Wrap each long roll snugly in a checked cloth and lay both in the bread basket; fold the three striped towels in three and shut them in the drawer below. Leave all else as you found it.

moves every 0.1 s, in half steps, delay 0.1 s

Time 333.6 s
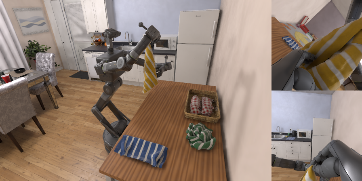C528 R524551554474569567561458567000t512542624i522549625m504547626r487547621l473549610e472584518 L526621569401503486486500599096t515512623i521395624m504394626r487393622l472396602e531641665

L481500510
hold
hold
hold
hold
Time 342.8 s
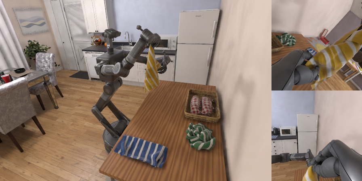C528 R529558551491572569579462549000t512541625i522549625m504547625r487547621l473549610e465593507 L543620581415525453452500588000t521438617i521409628m504456624r488430621l473429610e532634689

R506518489496522502500 L523486527506482482500
R506520489497524503500 L522488526506482484500
R507520491497524503500 L521486524506482482500
R505518491496524502500 L518486523506482482500
R505518491499522503500 L517484519508482483500
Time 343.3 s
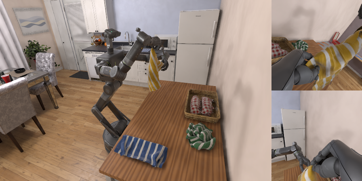C528 R532564548504574568588465533000t512541625i522549625m504547625r487547621l473549610e459598502 L549618587428539443439504579000t521438617i521409628m504456624r488430621l473429610e531628698

R505518491499520503500 L517484519512484486500
R506520489498520505500 L519482518513484486500
R509520490498520505500 L516482517513484486500
R506518489498520505500 L516480517515484485500
R507518491500520504500 L516480517515486485500
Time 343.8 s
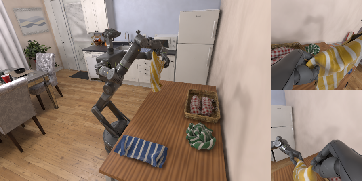C528 R534569545513575565594469517000t512541625i522549625m504547625r487547621l473549610e455600499 L554615591443554438429505570000t521438616i521409628m504456624r488430621l473429610e531620703

R505518491500520504500 L516478517513486486500
R506520489498520505500 L515478515513484486500
R506520489498520505500 L514476513513484486500
R507520491498520505500e483498492 L514476513515484485500
R505520491500520504500 L514476513515484485500
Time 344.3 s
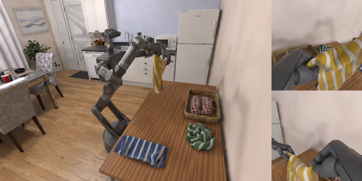C528 R537574542521576561596473501000t512541625i522549625m504547625r487547621l473549610e451601497 L559610595458567439421506561000t521438616i521409628m504456624r488430621l473429610e530612705

R504518490500520504500 L512474512513484484500
R506520489498520505500 L512476512513486486500
R507518491498520505500 L511472511513486486500
R507520491498520505500 L511472511515484485500
R504520490498520505500 L510472509515484485500
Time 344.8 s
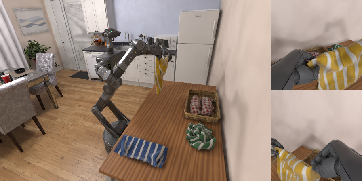C528 R539580539528578556596477484000t513541625i522549625m504547625r487547621l473549610e448602495 L564605598475579444414510551000t521438616i521409628m504456624r488430621l473429610e531604704

R504520490498520505500 L509472507513484486500
R504518490500520504500 L509472505513486486500
R505518491500518504500 L507472506513486486500
R503516492500516504500 L506474504512488486500
R502512495499514503500 L503478503509490490500e500474489
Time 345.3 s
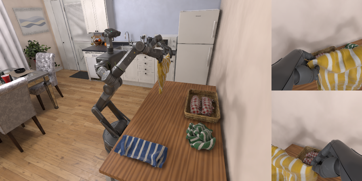C528 R541585536533580551593481469000t513541625i522549625m504547625r487547621l473549610e446602494 L567599600492587451410515541000t521438616i521409628m504456624r488430621l473429610e531597701

R502508495499512503500 L501484502508492492500e499476492
L501488502
R498500501
L499498503
hold
